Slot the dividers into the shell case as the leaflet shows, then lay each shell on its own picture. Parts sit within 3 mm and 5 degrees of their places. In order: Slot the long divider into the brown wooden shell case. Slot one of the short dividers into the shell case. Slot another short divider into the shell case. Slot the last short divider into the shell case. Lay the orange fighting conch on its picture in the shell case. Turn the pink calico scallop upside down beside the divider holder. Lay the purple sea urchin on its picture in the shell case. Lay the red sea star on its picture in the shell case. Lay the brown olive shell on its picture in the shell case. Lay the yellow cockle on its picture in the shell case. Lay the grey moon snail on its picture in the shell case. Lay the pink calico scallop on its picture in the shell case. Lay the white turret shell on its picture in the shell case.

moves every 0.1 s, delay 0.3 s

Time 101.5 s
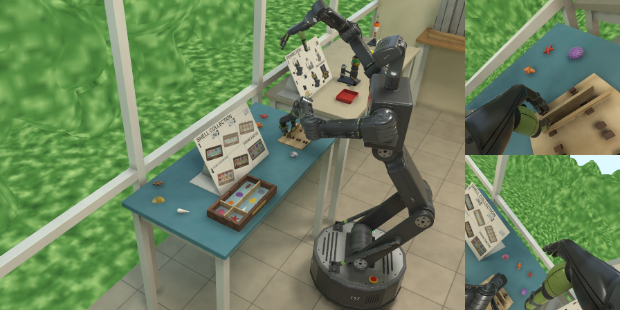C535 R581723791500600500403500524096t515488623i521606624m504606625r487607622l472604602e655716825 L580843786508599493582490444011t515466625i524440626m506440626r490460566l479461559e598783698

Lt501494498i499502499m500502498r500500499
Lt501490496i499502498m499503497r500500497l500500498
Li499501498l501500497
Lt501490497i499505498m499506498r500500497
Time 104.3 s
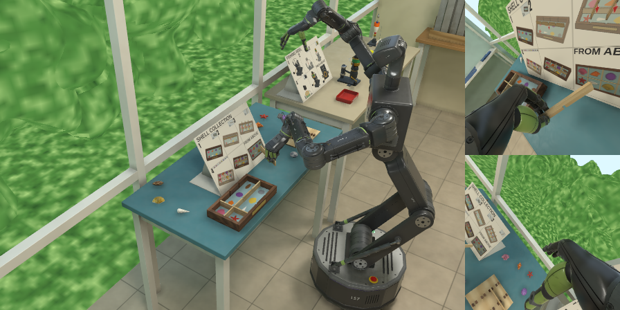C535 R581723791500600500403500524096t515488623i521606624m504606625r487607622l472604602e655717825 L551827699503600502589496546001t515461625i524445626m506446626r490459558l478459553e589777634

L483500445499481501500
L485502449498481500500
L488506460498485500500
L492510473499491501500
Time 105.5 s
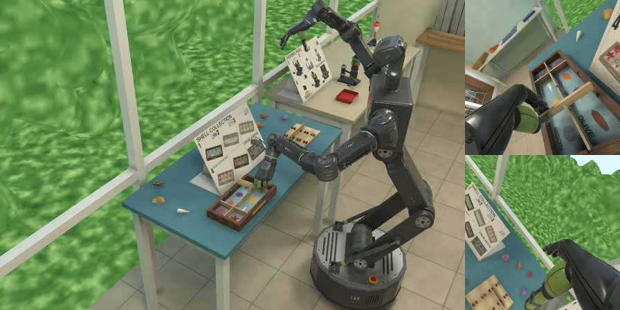C535 R581723791500600500403500524096t515488623i521606624m504606625r487607622l472604602e655717825 L536832654501600501551499586001t515461625i524445626m506446626r490459558l478459553e598777617

L501498502
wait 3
L501499500499501500500
L501500501498502501500
L501501502498503501500
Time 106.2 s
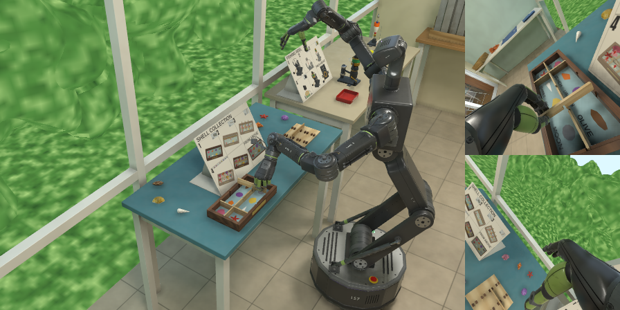C535 R581723791500600500403500524096t515488623i521606624m504606625r487607622l472604602e655717825 L536832655501600501551499586001t515461625i524445626m506446626r490459558l478459553e598777617

L501501502498503501500
L501500501498503501500
L501500501498503501500
hold
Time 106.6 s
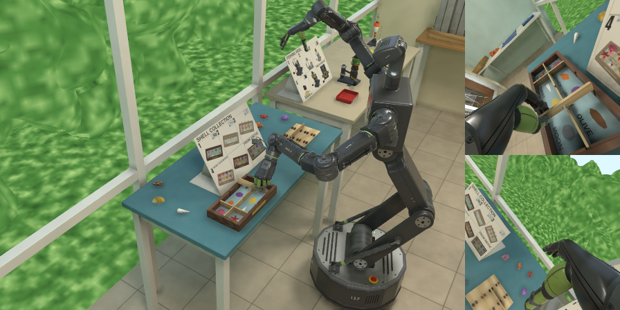C535 R581723791500600500403500524096t515488623i521606624m504606625r487607622l472604602e655717825 L536833655500600498554502584001t515461625i524445626m506446626r490459558l478459553e598777617

L501500501499501500500
hold
hold
hold
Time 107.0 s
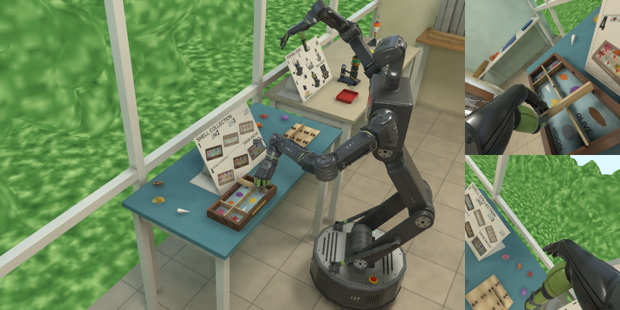C535 R581723791500600500403500524096t515488623i521606624m504606625r487607622l472604602e655717825 L536833655499600496556504582001t515461625i524445626m506446626r490459558l478459553e598777617

hold
L501499499500501501500
hold
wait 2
Li499506498r500499499
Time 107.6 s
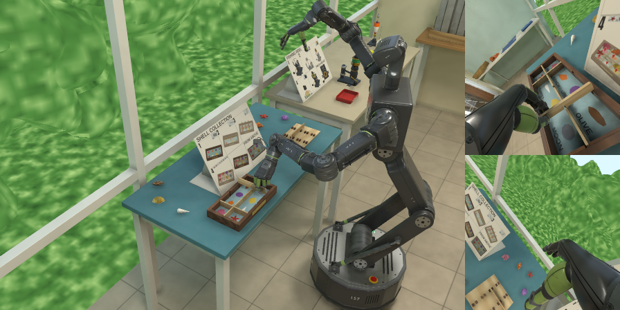C535 R581723791500600500403500524096t515488623i521606624m504606625r487607622l472604602e655717825 L536833655498600495557505582001t515461625i524445626m506446626r490459558l478459553e598777617

L500499500501500501500
L500501499
L501502499e499497500
L501502500e499498501
L501502500
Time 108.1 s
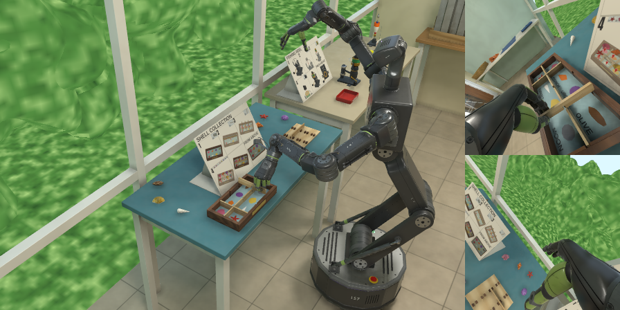C535 R581723791500600500403500524096t515488623i521606624m504606625r487607622l472604602e655717825 L536834655498600496558505582001t515461625i524446626m506446626r490458557l478459552e598777617

L502503500
L502502499
L502502499
L502503500499500499500
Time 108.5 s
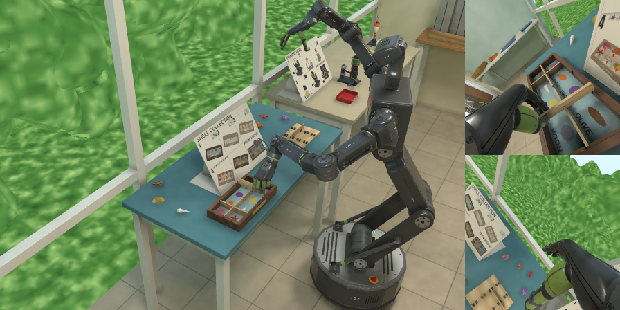C535 R581723791500600500403500524096t515488623i521606624m504606625r487607622l472604602e655716825 L536835655498600496558505582001t515461625i524446626m506446626r490458557l478459552e598777617

L501503500
L500504500
L500504500
L501504501
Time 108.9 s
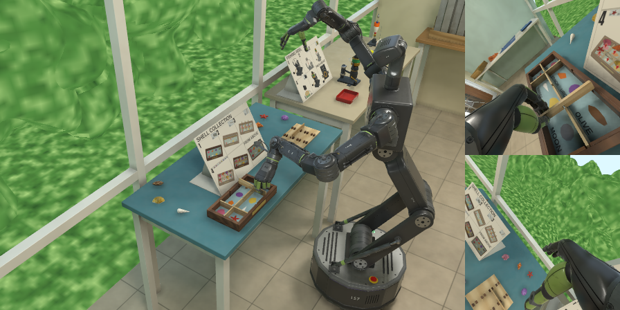C535 R581723791500600500403500524096t515488623i521606624m504606625r487607622l472604602e655716825 L536837655498600496558505582001t515461625i524446626m506445626r490458557l478459552e598778617

L501504500
L501499500
hold
hold
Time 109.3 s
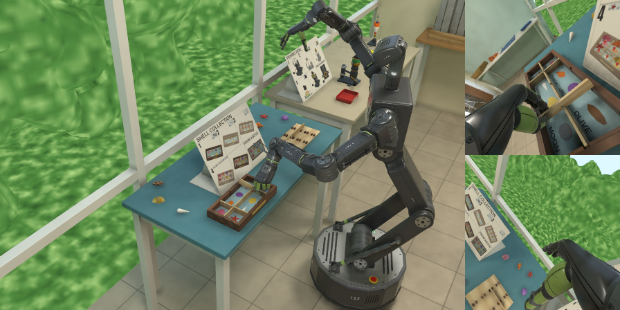C535 R581723791500600500403500524096t515488623i521606624m504606625r487607622l472604602e655716825 L536838655498600495557505582001t514461625i524446626m506446626r490458557l478459552e598779618

hold
hold
hold
L501494500
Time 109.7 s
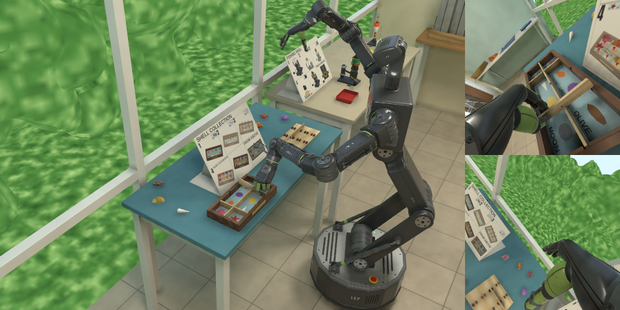C535 R581723791500600500403500524096t515488623i521606624m504606625r487607622l472604602e655716825 L536839655498600495558505582001t514462625i524446626m506446626r490458557l478459552e598779618

L501489500
L501486500
L501487500
L501489500
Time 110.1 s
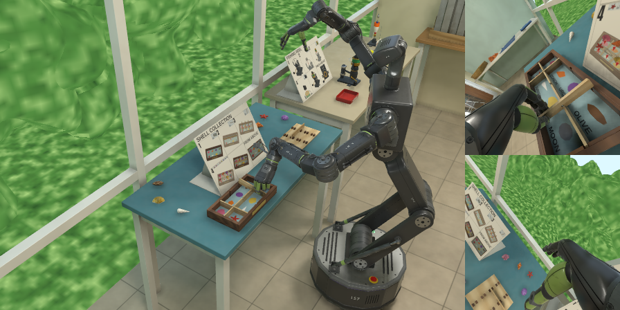C535 R581723791500600500403500524096t515488623i521606624m504606625r487607622l472604602e655716825 L536838655498600495558505582001t515462625i524446626m506446626r490458557l478459552e598778618

L501492500
hold
L500498500
hold
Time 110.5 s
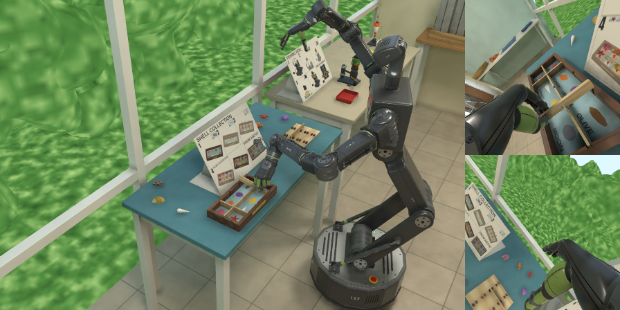C535 R581723791500600500403500524096t515488623i521606624m504606625r487607622l472604602e655716825 L536833655498600495557505582001t515462625i524446626m506446626r490458557l478459552e598777617

hold
L501499501499500499500
L501500501498499498500
L501500501497499497500
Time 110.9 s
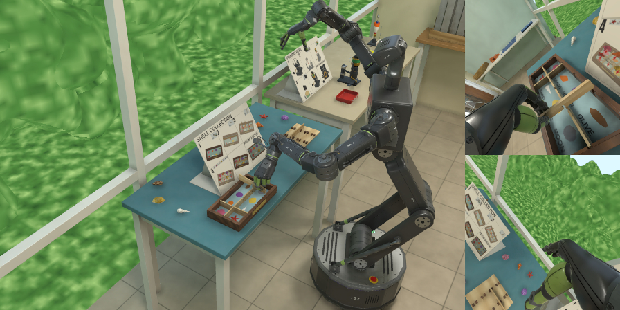C535 R581723791500600500403500525096t515488623i521606624m504606625r487607622l472604602e655716825 L536832655498600495558505582001t515462625i524446626m506446626r490458557l478459552e598776617

L500500500497499497500
L500501500498499498500
L500501500497499498500
L501500500497499497500t502490497
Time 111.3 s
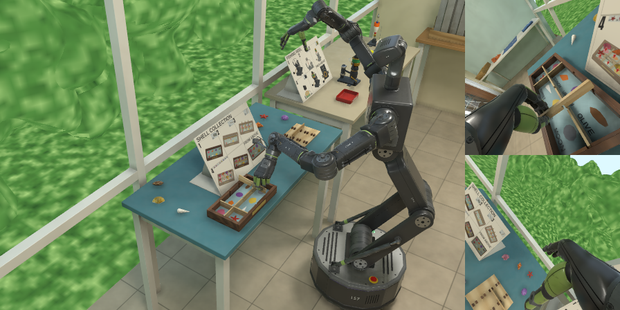C535 R581723791500600500403500525096t515488623i521606624m504606625r487607622l472604602e655716825 L536832655501600493557505582001t515462625i524446626m506446626r490458557l478459552e596776619

L500500501498499498500
L500500501498500499500
L501499500498500499500
hold
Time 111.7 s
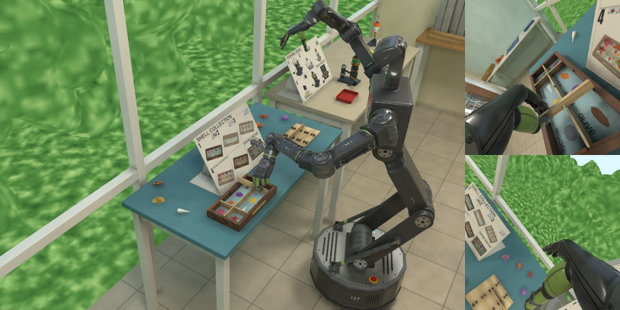C535 R581723791500600500403500524096t515488623i521606624m504606625r487607622l472604602e655716825 L536833655506599489556506583001t515462625i524446626m506446626r490458557l478459552e595777622

L501499500
hold
hold
L501499500501500500500
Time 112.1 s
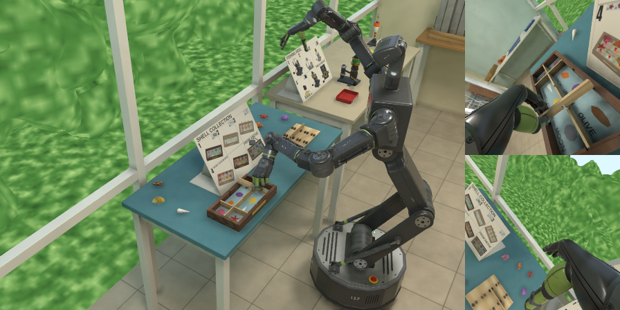C535 R581723791500600500403500524096t515488623i521606624m504606625r487607622l472604602e655716825 L536833655507599486556507583001t515462625i524446626m506446626r490458557l478459552e594777623

L501500500502500501500
L501501500
L501502499
L501503500
L501503500
L502502500
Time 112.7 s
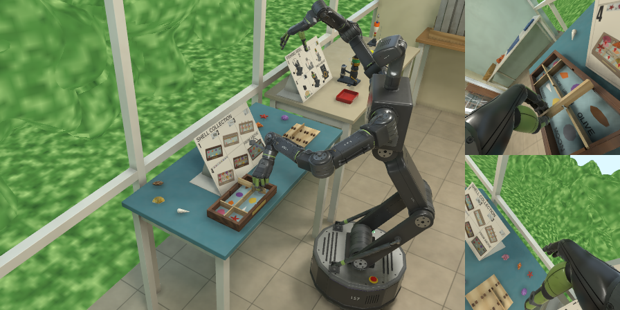C535 R581723791500600500403500524096t515488623i521606624m504606625r487607622l472604602e655716825 L536834655507599488556506583001t515462625i524446626m506446626r490458557l478459552e595777623

L503502499
L502502499
L501503499500500499500
L501504500499500499500
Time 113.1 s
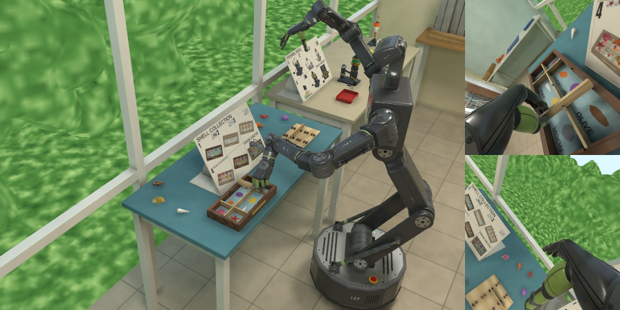C535 R581723791500600500403500525096t515488623i521606624m504606625r487607622l472604602e655716825 L536836655507599488556506583001t515462625i524446626m506446626r490458557l478459552e595778623

L501504501
L500503501
L500503500
L501503500
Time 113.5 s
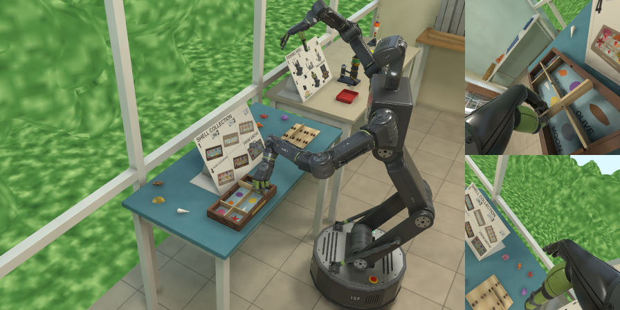C535 R581723791500600500403500524096t515488623i521606624m504606625r487607622l472604602e655716825 L536837655508599488556506583001t515462625i524446626m506446626r490458557l478459552e595779623

L501503500
L501503500
L501504500
L501504500
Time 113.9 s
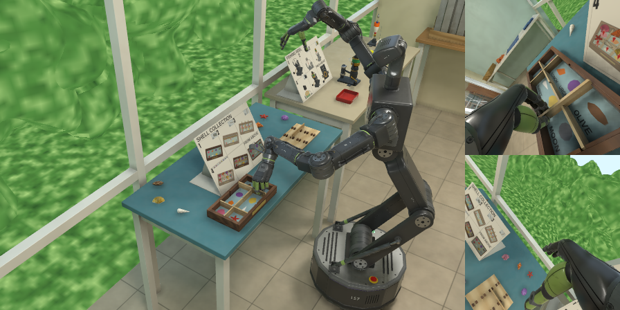C535 R581723791500600500403500524096t515488623i521606624m504606625r487607622l472604602e655716825 L536839655508599487556506583001t515462625i524446626m506446626r490458557l478459552e595780624

L501503500
L501502500
hold
hold
